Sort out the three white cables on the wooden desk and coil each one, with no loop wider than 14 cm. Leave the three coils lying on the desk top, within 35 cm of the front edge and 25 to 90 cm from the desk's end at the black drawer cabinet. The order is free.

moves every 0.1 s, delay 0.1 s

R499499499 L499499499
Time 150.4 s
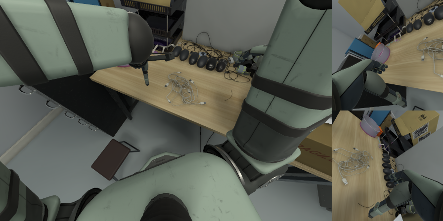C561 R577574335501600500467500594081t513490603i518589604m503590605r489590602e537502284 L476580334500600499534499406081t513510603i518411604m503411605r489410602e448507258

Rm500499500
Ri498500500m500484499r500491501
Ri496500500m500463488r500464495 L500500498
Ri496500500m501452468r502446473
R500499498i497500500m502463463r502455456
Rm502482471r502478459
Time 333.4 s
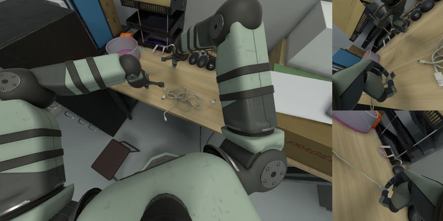C561 R513618396500600503491497600002t514527590i515547592m506537554r492535548e535528315 L473607351500599513507513401006t515474590i515450591m505462553r492465548e421542283

R512492496503499500500 L480451507507507499500
R512491496503499500500 L479454507509507498500e471493481
R512490496503499500500 L477458507511508496500
R513490495504500500500 L476462508512508493500
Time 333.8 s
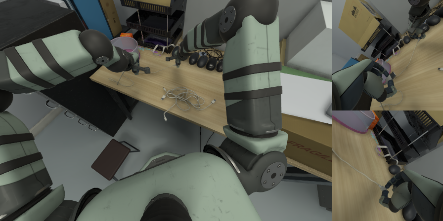C561 R518615395500600507490493599002t514527590i515547592m506537554r492535548e539524313 L464587355503597525497525403005t514474590i515450591m505462553r492464547e409538275

R516490494504500501500 L474462508513507492500
R517489493504500501500 L473462507513507492500
R518488493504500500500 L475463506513508492500
R520487493504500500500 L475464504513508492500
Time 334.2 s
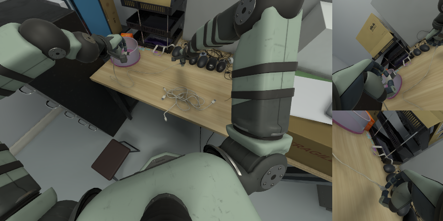C561 R525611393499599512490487599002t514527590i515547592m506537554r492535548e544520310 L454571359518590541490543410005t514474590i515450591m505462553r492464547e396541264

R521487492504500501500 L475464499512507491500e477516480
R522487492505500501500 L476463494511507490500
R524487492505500500500 L478463491509506489500
R527486491505500500500 L479462489508505487500
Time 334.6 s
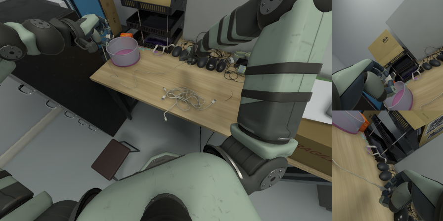C561 R533606391498598518490482598002t514527590i515547592m506537554r492535548e550516306 L446557359532580551488557419005t514474590i515450591m505462553r492464547e389545257

R528486490505500501500 L480462488508505487500
R530486490504500501500 L479462486507506487500
R531486490504500500500 L478463485507506487500
R531485489505500500500 L477464484507505487500
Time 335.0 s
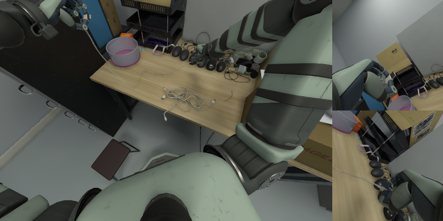C561 R546600387497597526490474596002t514527590i515547592m506537554r492535548e562512298 L436538354552564556494569427005t514474590i515450591m505462553r492464547e382549247

R531485488505500501500 L476467482506505488500
R532485488505500501500 L475468480505505489500e493509488
R534485488506499501500e517495483 L472468476504505489500
R535484487506499501500e507494484 L470468472503505490500
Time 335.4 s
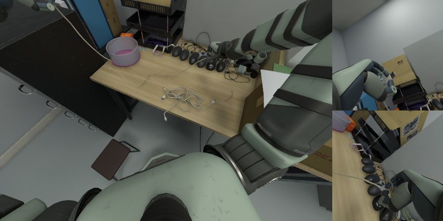C561 R558595383497595532490468594002t514527590i515547592m506537554r492535548e570510292 L427526348565551557501574433005t514474590i515450591m505462553r492464547e380551243

R534484485506499501500e503494486 L468469468503504490500
R534484485506499501500e502496489 L467470465503504490500
R532486487506499500500e501497494 L469474465503505490500
R530487489506499500500e501499498 L469478465502505490500
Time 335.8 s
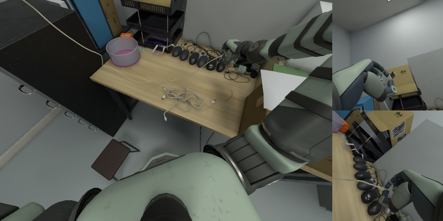C561 R574587377495591541489458590002t514528590i515547592m506537554r492535548e573507285 L412510333576536554509577436005t514474590i515450591m505462553r492464547e376554233

R525489490505499501500e501501500 L471483466501505492500
R521491492504498501500e501502502 L472486467500505495500
R519492493e501502504 L474488467500504496500
R517493494502498500500e500502505 L475489466500504497500
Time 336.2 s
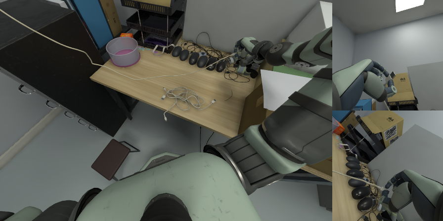C561 R584583373493588547487452587002t514528590i515547592m506537554r492535548e573507285 L400503319583527549512576436005t514474590i515450591m505462553r492464547e375556225

R514494495502498501500e501503505 L476492465499504497500
R511495496502499501500e503503504 L477494468499504497500
R507497497e502502502 L486497480
R503499499 L496499493
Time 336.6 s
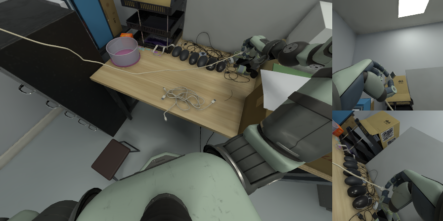C561 R590581371492587549485450585002t514528590i515547592m506537554r492535548e574508286 L390500306587524544513575435005t514474590i515450591m505462553r492464547e375556220

L501500499
hold
L501499499500501500500
hold
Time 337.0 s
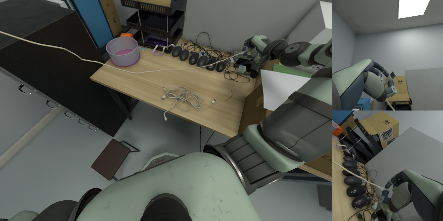C561 R590581371492587549485450585002t514528590i515547592m506537554r492535548e574508286 L389500305587524544512575435005t514474590i515450591m505462553r492464547e375556220

R501499499
hold
hold
hold
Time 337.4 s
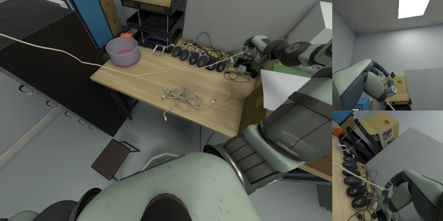C561 R590580371492587549485450585002t514528590i515547592m506537554r492535548e574508286 L389500305587524543512575435005t514474590i515450591m505462553r492464547e375556221

hold
hold
hold
hold
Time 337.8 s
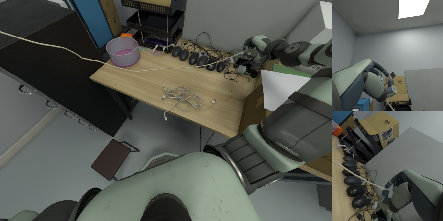C561 R590580371492587549486450585002t514528590i515547592m506537554r492535548e574508286 L389500305587524543512575435005t514474590i515450591m505462553r492464547e375556221

hold
hold
hold
hold
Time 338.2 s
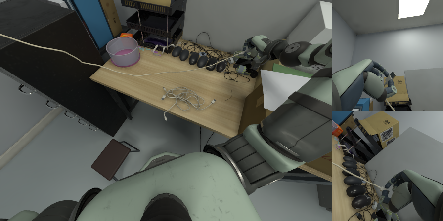C561 R590580371492587549486450585002t514528590i515547592m506537554r492535548e574508286 L389500305587524543512575435005t514474590i515450591m505462553r492464547e375556221

hold
hold
hold
hold
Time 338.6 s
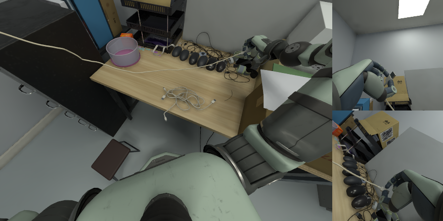C561 R590580371492587549485450585002t514528590i515547592m506537554r492535548e574508286 L389500305587524543512575435005t514474590i515450591m505462553r492464547e375556221

hold
R501501500 L502498502
R500508501497502500500e490502512 L509489517501497500500
R499517503494505500500e479504522 L517480534502495500500
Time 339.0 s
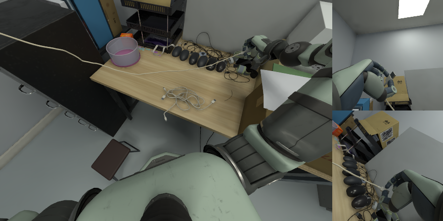C561 R590581372492587549485450585002t514528590i515547592m506537554r492535548e574508287 L390500305587524543512575435005t514474590i515450591m505462553r492464547e375556221

R498522505493507499500e474506526 L522477542502495500500
R498523505493507499500e474508525 L523477543502495500500
R498521503493507500500e478508521 L523479540502495500500
R498521501493507500500 L524481539502495500500
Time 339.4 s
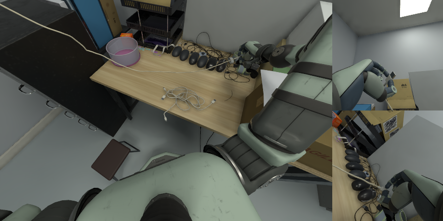C561 R589590373497592540494460591002t514528590i515547592m506537554r492535548e562511298 L398490324584522550517577438005t514474590i515450591m505462553r492464547e379546236

R498521501493507500500 L524485539503494500500
R498522501492506499500 L524489539503494500500
R499522501492506499500 L523493539502494500500
R499521500493506500500 L524496538502494500500
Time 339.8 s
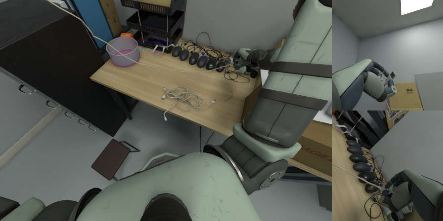C561 R588600374501595530503470595002t514528590i515547592m506537554r492535548e556514303 L408485342579521557521579442005t514474590i515450591m505462553r492464547e386541248

R499521499493505500500e496508510 L526498538503493501500
R500522499493504500500 L527500539503491502500
R500523499493503501500 L528501539502490503500
R500523498494502501500 L528503539502491503500
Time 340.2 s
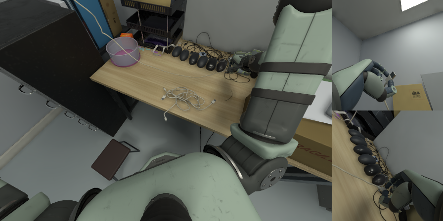C561 R588608374502598521509479597002t514528590i515547592m506537554r492535548e555517306 L417484357573520565525581447005t514474590i515450591m505462553r492464547e391539257

R500522498494502501500 L528504538503491503500
R500521498493503501500 L527505536503491503500
R499520498493503501500 L526505532502491503500
R499519498494503500500 L526506529502491503500
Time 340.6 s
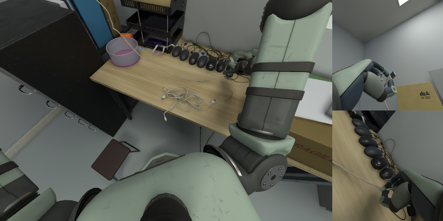C561 R588619373501600509514490599002t514528590i515547592m506537554r492535548e554523312 L430486376562521576528584454005t514474590i515450591m505462553r492464547e405535270

R499517497495503500500 L526509525500492504500
R499515498497503500500 L524514523497494504500
R498514498498503501500 L522518520496495504500e525504517
R498513497498503500500 L522524519496496504500
